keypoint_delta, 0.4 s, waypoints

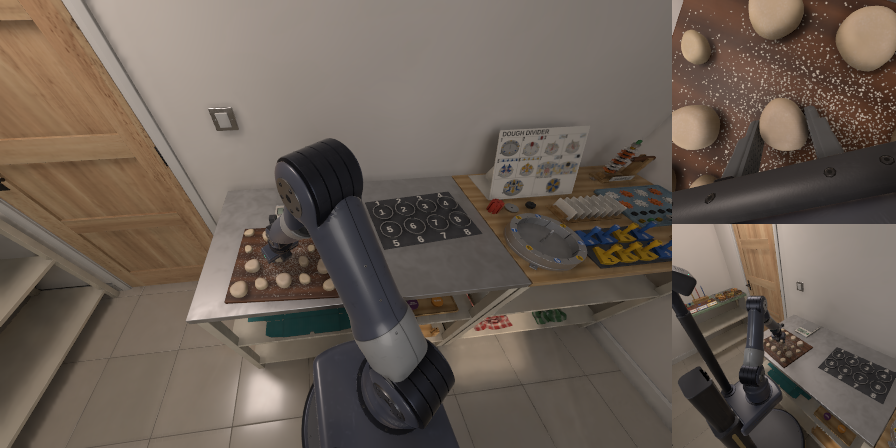R -203 674 453, -25 92 30, 76 0 65, 45. Base. Head -10 48. Camera 706, 0 74 67, 100 0 0

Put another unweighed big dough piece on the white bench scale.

R500488502503500503496500497 B500500500 E502498
